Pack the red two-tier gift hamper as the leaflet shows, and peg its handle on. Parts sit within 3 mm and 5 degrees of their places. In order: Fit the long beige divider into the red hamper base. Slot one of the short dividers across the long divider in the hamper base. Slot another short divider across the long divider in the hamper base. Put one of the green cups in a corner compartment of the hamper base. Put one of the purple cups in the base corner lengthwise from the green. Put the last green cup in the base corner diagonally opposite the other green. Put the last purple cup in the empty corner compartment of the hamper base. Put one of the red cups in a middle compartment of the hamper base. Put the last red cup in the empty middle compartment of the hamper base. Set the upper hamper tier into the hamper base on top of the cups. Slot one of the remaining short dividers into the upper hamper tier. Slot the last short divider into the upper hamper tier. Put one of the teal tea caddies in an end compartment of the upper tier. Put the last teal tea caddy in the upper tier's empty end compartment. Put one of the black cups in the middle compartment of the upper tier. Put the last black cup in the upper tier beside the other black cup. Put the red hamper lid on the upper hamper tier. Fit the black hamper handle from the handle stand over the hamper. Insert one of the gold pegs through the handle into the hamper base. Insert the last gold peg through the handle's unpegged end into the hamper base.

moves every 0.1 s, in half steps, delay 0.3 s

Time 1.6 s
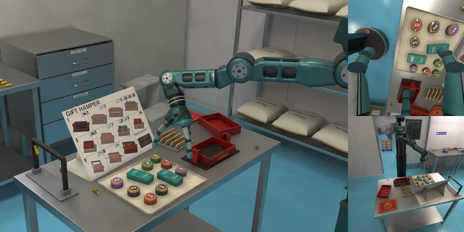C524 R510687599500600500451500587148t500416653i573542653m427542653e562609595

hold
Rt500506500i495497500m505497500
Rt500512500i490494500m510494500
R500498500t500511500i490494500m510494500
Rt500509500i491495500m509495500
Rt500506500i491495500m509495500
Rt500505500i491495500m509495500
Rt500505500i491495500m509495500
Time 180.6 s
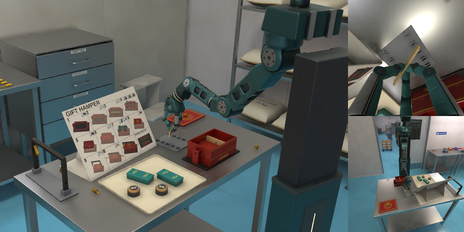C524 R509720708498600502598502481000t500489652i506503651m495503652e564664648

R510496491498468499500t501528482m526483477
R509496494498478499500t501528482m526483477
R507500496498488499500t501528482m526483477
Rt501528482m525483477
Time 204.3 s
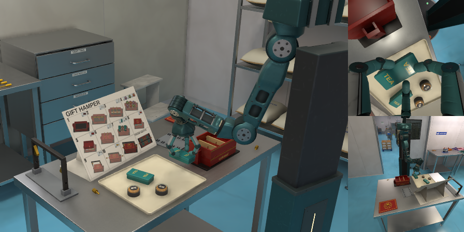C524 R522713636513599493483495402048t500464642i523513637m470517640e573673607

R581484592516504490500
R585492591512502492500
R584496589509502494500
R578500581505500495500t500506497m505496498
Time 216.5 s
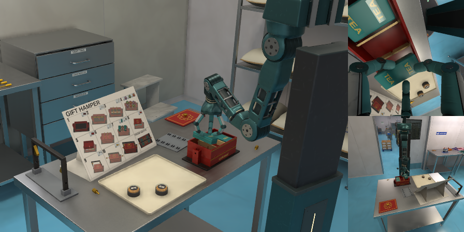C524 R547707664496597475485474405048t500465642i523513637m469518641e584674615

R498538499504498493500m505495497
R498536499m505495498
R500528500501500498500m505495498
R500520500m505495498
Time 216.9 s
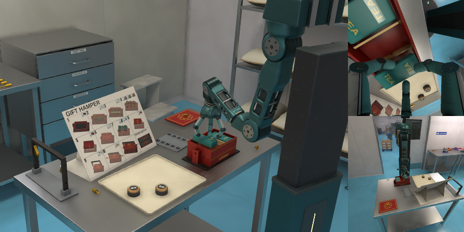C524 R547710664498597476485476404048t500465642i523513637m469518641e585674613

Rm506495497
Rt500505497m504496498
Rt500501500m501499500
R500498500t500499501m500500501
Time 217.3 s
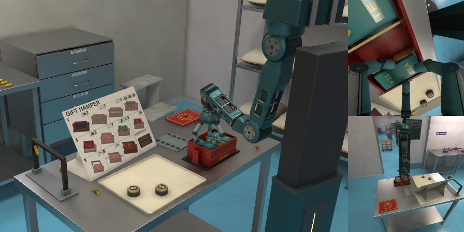C524 R547717664501597477485477404048t500465642i523513637m469518641e585675612

R500496500t500498502i501501500m499501502
R500494500t500497503i503502500m498501503
R500494500t500497503i510506506m496502505
R500492500t500499501i509505507m498501503
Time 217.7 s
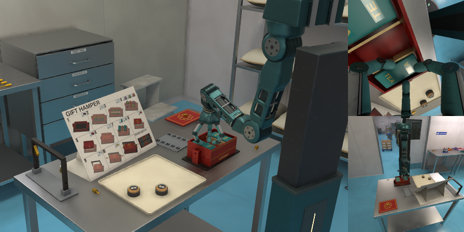C524 R547717664501597477485477404048t500465642i523513637m469518641e585675612

Rt500500499m501500500
Rt500501498
hold
Rt500499500
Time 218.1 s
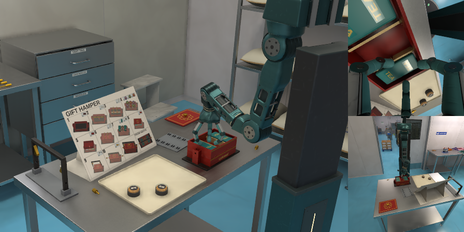C524 R547716664501597477485477404059t500462645i532518643m466520646e585675612

hold
hold
R499482498500498500500t500504496i496498494m504498494
R494466491501494502500t500505497i496498499m503498499
R477462467502482506500t500510497i488493496m511494496
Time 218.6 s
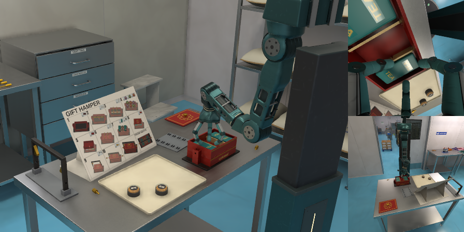C524 R547716664501597477485477404059t500462644i533519644m467519644e585674612

R457466439503468510500t500501498i499499497m501500497
R443474418505458511500t500503499i496498497m504498497
R436484409507452511500t500506498i490494494m510494494
R432498409509446510500t500498499i503502499m497502499
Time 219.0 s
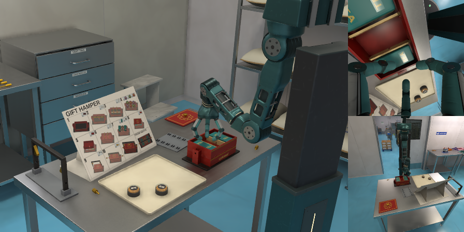C524 R543709659500598478495478403044t500469640i526515641m474515641e585675612

R432510409510444508500m495503499
R432520409512444507500t500494499m492505501
R432526409510444508500
R432530411508444508500
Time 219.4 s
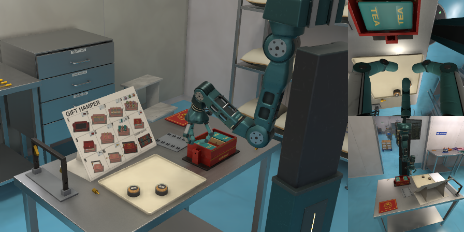C524 R529706639500599485533486407038t500471638i523513637m477513637e587675605

R433532412508442508500
R434538416508444506500
R437544422505446505500
R446544432502452501500
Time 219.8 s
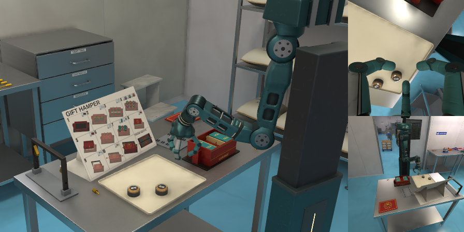C524 R514712620501600494570495429050t500467638i529517638m471517637e588675602

R454542444502458501500
R466540459502470501500
R478536473502480501500
R491528488501490502500
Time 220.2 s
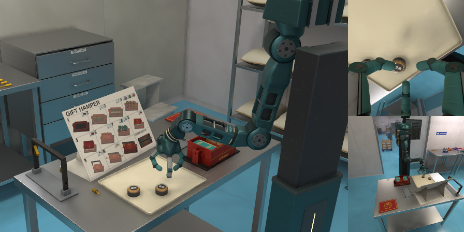C524 R501721603501600499592499461050t500466638i529517638m471517637e583675601

R497520497
R501512502
R501504502
hold
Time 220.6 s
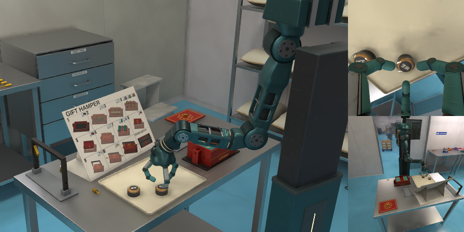C524 R497728598500600500596500473050t500466638i529517638m471517637e580674600

hold
hold
R500510500
R500520500
R500518500
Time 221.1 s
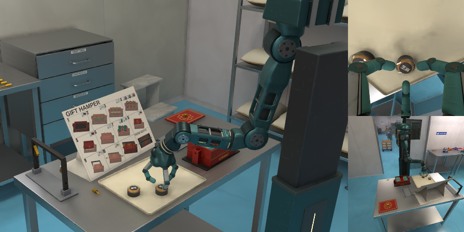C524 R497729598500600500596500473050t500466638i529517638m471517637e580674600

R498512501
R498506501
R500502500
hold
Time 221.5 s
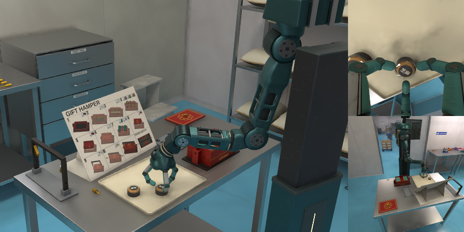C524 R497733598500600500596500473050t500466638i529517638m471517637e580674600

Rt500504499i497498499m503499499
Rt500509499i492496499m507496499
Rt500512499i490494499m510494499
Rt500500501i496498499m502499499
R502504499499500498500t500498499i497498497m503498497
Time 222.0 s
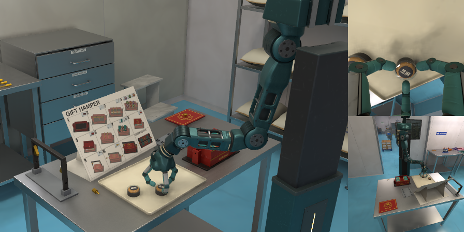C524 R497733598500600500596500473047t500468637i528516637m472516637e580674600

Rt500500497i494497495m506497495
Rm505497497
hold
Ri495497498
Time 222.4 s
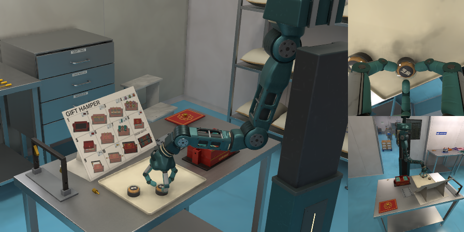C524 R497733598500600500596500473043t500470637i526515637m474515637e580674600

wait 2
R500486500
R501472504500502500500
R512462522501510502500
R528456542503522503500
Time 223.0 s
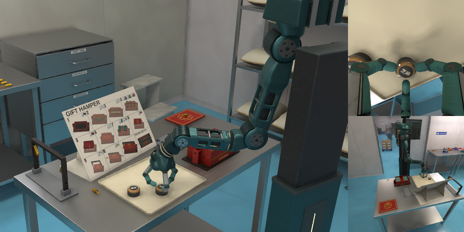C524 R497733598500600500596499473043t500470636i526515636m474515636e580674600

R542450565503534505500
R552446583503542505500
R556450593501548502500
R557454596500552500500
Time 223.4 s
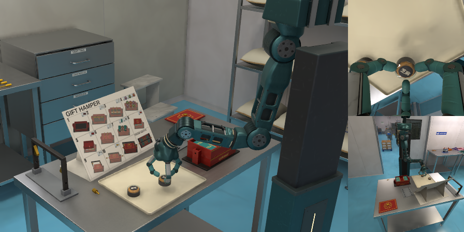C524 R501724605498600501592502462043t500470637i525515636m474515636e583675601

R556462599502556499500
R554468601501560498500
R557468603502562499500
R561468602503562503500
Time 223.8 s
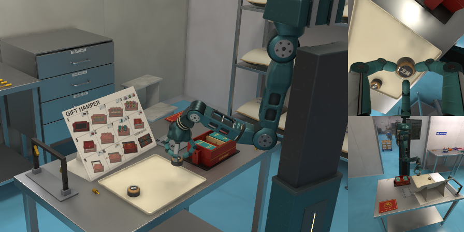C524 R514713625496600502572504431043t500469637i525515636m474515636e590676602

R563470601506558507500
R563476601506556507500
R563486601504552507500
R561496602503548505500i496497498m504496498
